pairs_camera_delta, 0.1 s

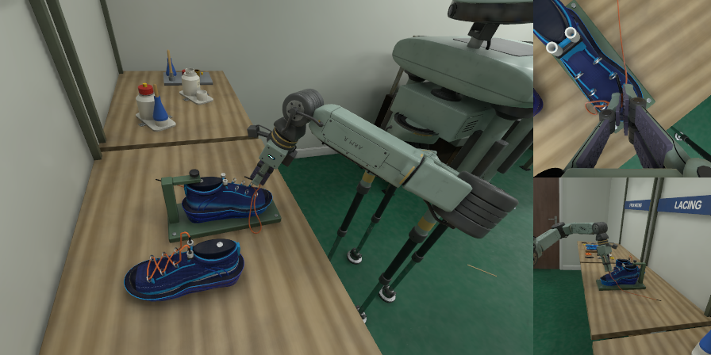R -23 3 706, -41 62 67, 35 -57 74, 2. Base. Camera 577, 10 -77 -64

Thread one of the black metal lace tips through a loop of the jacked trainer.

position x=+8 y=+3 z=+7 rotation rx=-3.2 ry=-3.5 rz=-12.8 grip=-1 | base forward=+0 left=+0 turn_left=+0.0
